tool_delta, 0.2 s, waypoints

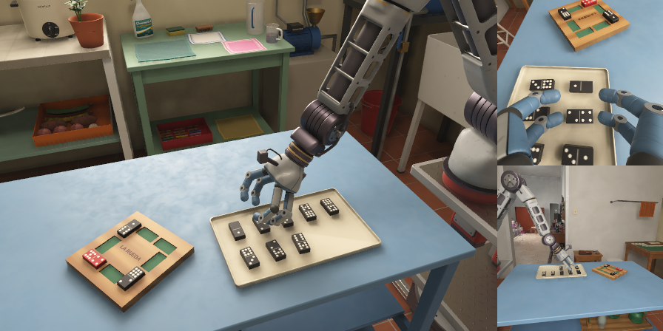R 9 589 657, -59 77 -26, -40 0 92, 51, tips 18 -34 133, 18 33 132, -18 33 132, -18 -33 132. Base. Camera 644, 0 57 82, 100 1 0

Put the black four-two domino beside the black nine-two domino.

R498500502500500500499t500500500i500500500m500500500r500500500 B500500500
